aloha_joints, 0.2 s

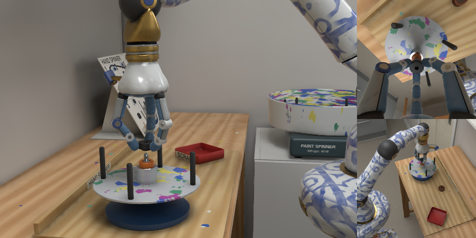R joints 11 33 40 85 -21 70 -171, 542 142 148, -1 1 -100, -92 -39 1, 25, tips 0 -20 145, 18 10 146, -17 10 145. Torso joints 515. Camera 436 918 351, 6 -98 -20, -100 -5 -2
[0.186, 0.584, 0.692, 1.483, -0.375, 1.217, -2.982, 0.18, 0.000, -0.020, 0.145, 0.018, 0.010, 0.146, -0.017, 0.010, 0.145, 0.515]

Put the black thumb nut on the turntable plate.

[0.184, 0.593, 0.688, 1.496, -0.381, 1.198, -2.977, 0.07, 0.000, -0.004, 0.137, -0.003, -0.001, 0.134, 0.002, -0.002, 0.134, 0.515]
